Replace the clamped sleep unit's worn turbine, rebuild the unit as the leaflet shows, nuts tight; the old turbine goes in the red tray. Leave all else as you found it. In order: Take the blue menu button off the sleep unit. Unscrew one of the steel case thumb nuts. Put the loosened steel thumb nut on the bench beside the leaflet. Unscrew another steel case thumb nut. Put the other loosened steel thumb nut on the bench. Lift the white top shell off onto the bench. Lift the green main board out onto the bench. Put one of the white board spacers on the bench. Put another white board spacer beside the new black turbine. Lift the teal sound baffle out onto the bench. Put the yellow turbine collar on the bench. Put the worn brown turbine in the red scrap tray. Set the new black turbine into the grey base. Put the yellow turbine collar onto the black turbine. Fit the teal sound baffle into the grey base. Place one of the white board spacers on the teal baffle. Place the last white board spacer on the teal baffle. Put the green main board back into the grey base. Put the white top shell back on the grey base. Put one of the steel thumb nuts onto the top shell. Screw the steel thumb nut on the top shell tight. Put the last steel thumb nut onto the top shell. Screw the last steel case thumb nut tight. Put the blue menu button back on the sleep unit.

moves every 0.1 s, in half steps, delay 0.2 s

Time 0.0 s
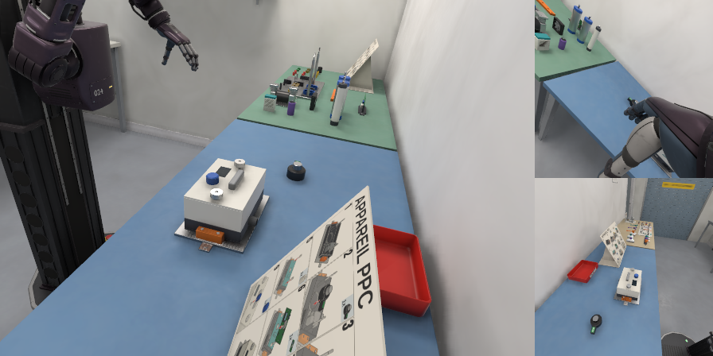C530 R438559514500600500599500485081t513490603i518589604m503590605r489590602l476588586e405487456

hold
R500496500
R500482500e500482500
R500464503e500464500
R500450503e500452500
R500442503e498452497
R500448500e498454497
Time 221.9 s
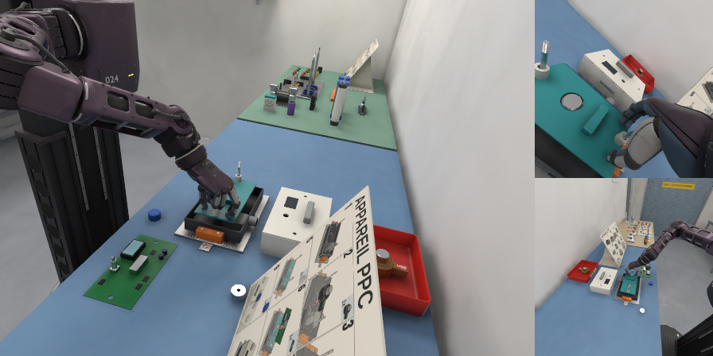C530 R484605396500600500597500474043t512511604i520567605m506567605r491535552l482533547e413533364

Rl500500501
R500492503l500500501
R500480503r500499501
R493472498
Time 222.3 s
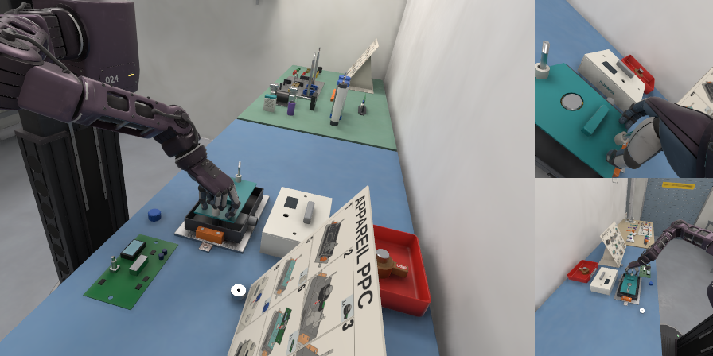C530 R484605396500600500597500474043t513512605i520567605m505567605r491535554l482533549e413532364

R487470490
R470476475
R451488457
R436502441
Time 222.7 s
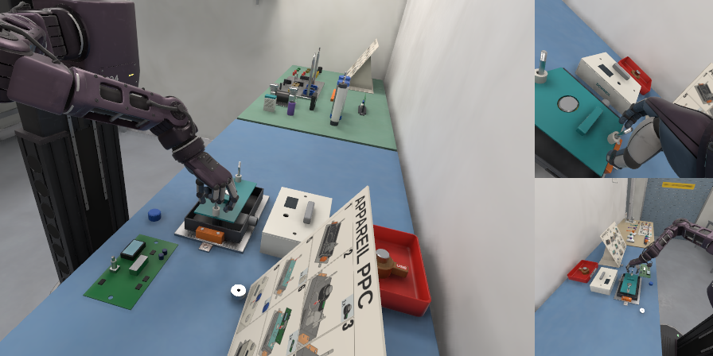C530 R481600394500600500597500474043t513512605i520567605m505567605r491534555l482532550e408530362

R427512433
R426518431
R426522431
R428526434
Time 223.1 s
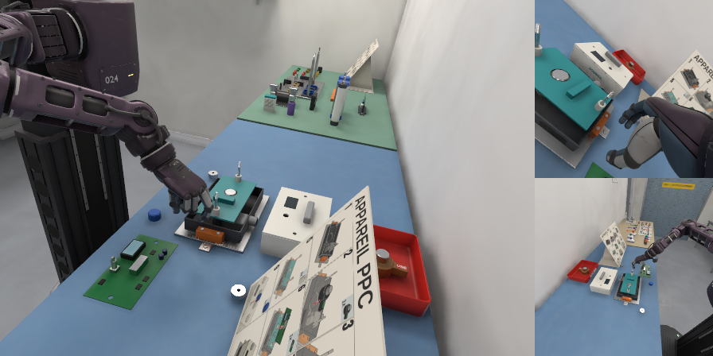C530 R468602381500600500597500474043t513512605i520567605m505567605r491534555l482532550e389532358

R432530436
R444532448e431522509
R462530464e455518507
R480524480e478514504
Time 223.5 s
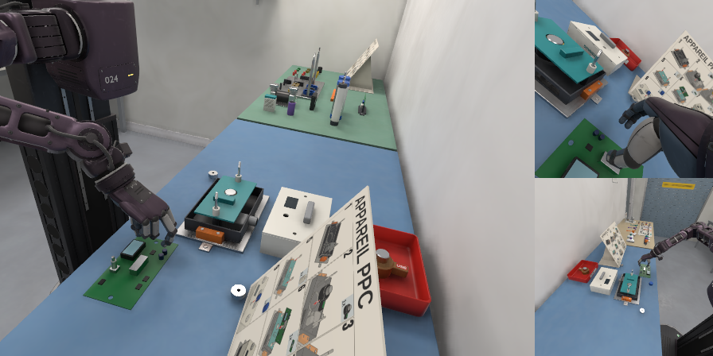C530 R454607368500600500597500474043t513512605i520567605m505567605r491534555l482532550e372536359

R491514492
R496506498
hold
hold
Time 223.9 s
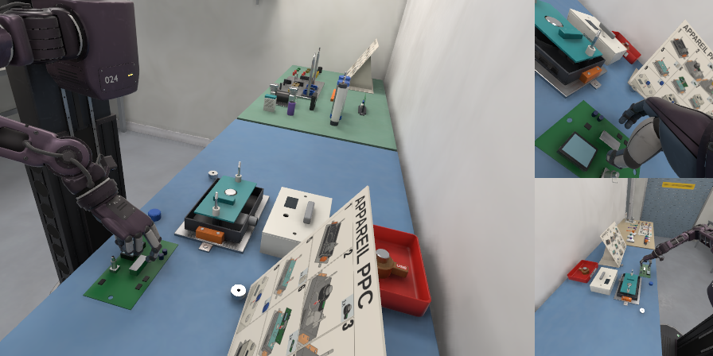C530 R451611365500600500597500474043t513512605i520567605m505567605r491534555l482532550e369538359

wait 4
R501500502
hold
hold
hold
R502510503t500505500i500495500m500495500
R502520503500498500500
R502526503t500505500m500495500
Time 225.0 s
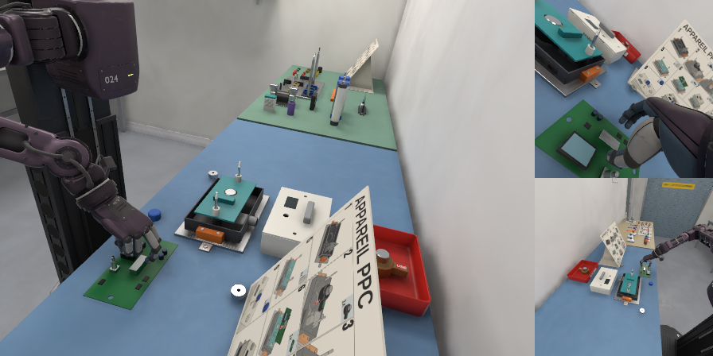C530 R451611365500600500597500474042t513512605i520567605m505567605r491534555l482532550e369538359

R502526503t500504500i500496500m500495500
R502526503t500504500i500496500m500495500
R501524502500498500500t500504500i500496500m500495500
R500516503t500504500i500496500m500495500
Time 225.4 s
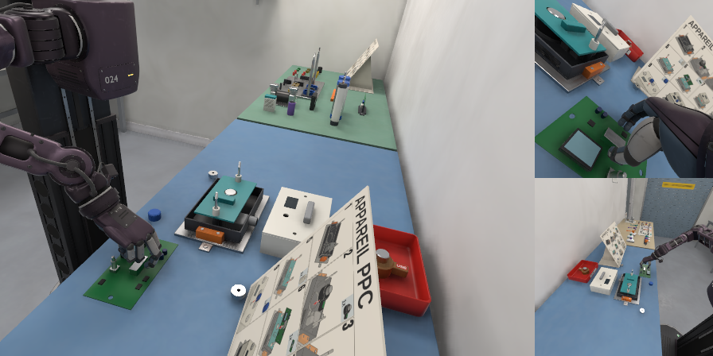C530 R452616365500600500597500475031t513517605i520561605m505560605r491534555l482532550e372539359

R500506503t500504500i500496500m500495500
Rt500505500i500496500m500495500
Rt500505500i500496500m500495500
Rt500505500i500496500m500495500
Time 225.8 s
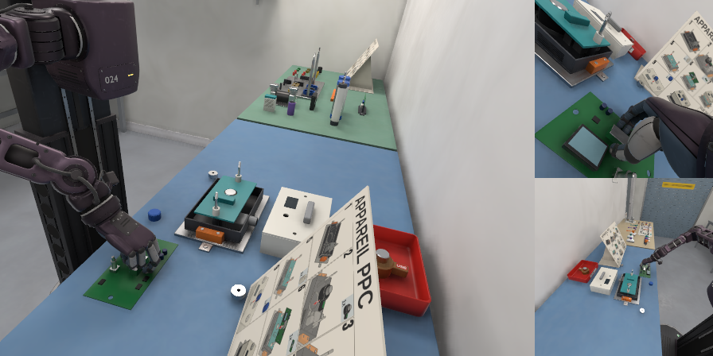C530 R452619365500600500597500476021t513522605i520556605m505554605r491534555l482532550e373540359

Rt500505500i500496500m500495500
Rt500500499i500496500m500500499
Rt500500499i500495500m500500499
Rt500506499i500499500m500497499
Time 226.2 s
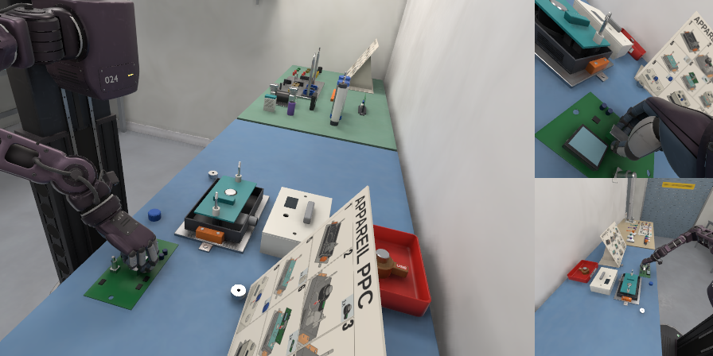C530 R452619365500600500597500476014t513525605i520551605m505551606r491534555l482532550e373540359

R500496500t501514496i499497498m500493498r500500499l500501499
R501480502t502521494i499495497m500491497r500500497l501500498
R501458502t502521493i499492497m499490496
R501432502l501501498
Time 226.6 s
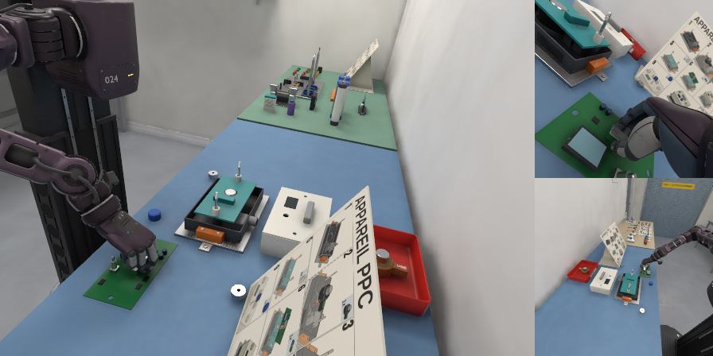C530 R452618365500600500597500476012t513526605i520551605m505550605r491534555l482533549e372539359

R501418504t501519493m499489495r500500498l501500498
R502422516i498491497r500500498
R508436529r500500498l500500498
R520448555
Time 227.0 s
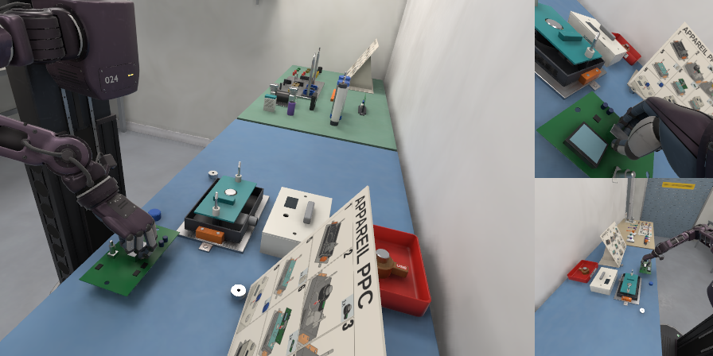C530 R452605365500600500597500476011t513527605i520551605m505550606r492534552l483533547e367536360

R535454580r500500498l500500498e549480495
R547458595500502500500e578474492
R553462600e595472494
R561468597r500501498l500501499e608478502
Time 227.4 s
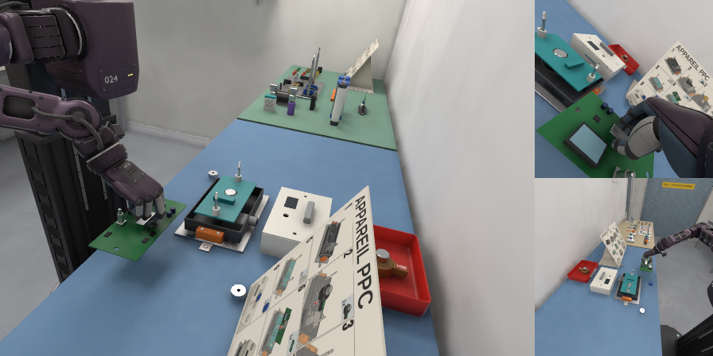C530 R456595377500600500597500476011t513527605i519551605m506550606r492534550l482533545e376533358

R567470595e617478510
R575476589501500502500e623478521
R582480585e624476532
R586486577e615480540
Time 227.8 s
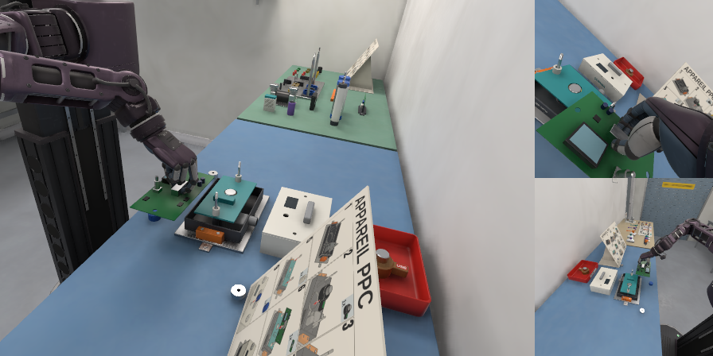C530 R469589396500600500597500475011t513527605i519551605m506550606r492534548l482534544e399528360

R583492567
R567502549
R545510531
R524512517
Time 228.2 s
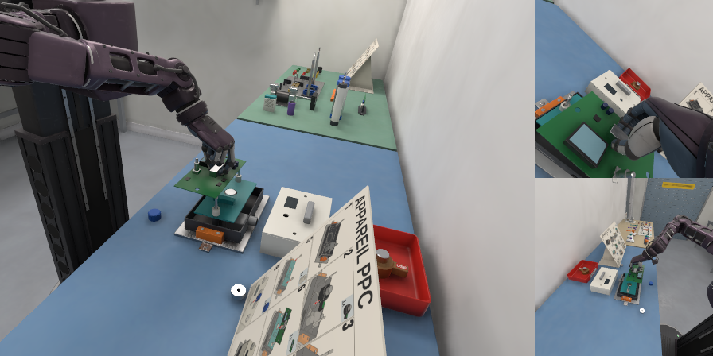C530 R486587410499600500597501475011t513527605i519551605m506550606r492534548l482534543e420526368

R509506508
hold
R500498503t501518494m499489494r500501499l500501499
hold
